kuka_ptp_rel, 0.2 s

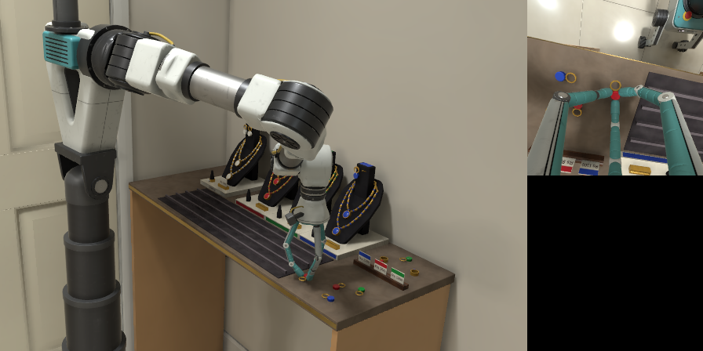R joints 68 81 -106 125 63 -62 -14, 369 -404 19, 0 0 -100, 42 91 0, 12, tips 0 -12 199, 11 7 199, -11 7 200. Torso joints 496. Base. Camera -651 -1277 722, 66 68 -32, 72 -69 4

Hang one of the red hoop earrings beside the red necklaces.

PTP_REL {A1 0.01, A2 -0.02, A3 0.26, A4 -0.08, A5 0.27, A6 -0.18, A7 -0.18}
GRIP(0.0)
